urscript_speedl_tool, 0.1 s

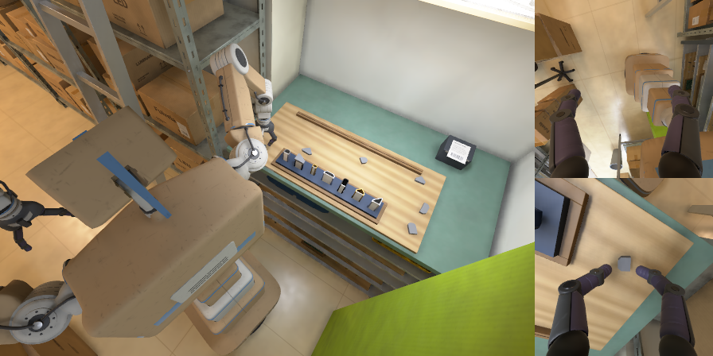R -17 930 772, 0 100 -1, -99 0 17, 35, tips 0 -26 146, 0 26 147. L -645 724 263, 0 100 0, 71 0 70, 126, tips 0 75 146, 0 -74 147. Base. Camera 979, 0 85 53, 100 0 0

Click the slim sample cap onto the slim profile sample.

speedl(in_tool([0.007, -0.006, 0.046, -0.02, -0.10, -0.09]), a=5) # right
rq_move(185) # right
set_thumb([0.000, 0.000, 0.000]) # right
set_index([0.000, 0.000, 0.000]) # right
speedl(in_tool([0.001, -0.003, 0.001, 0.00, 0.00, 0.00]), a=5) # left
rq_move(0) # left
set_thumb([0.000, 0.000, 0.000]) # left
set_index([0.000, 0.000, 0.000]) # left
set_base([0.000, 0.000, 0.00])
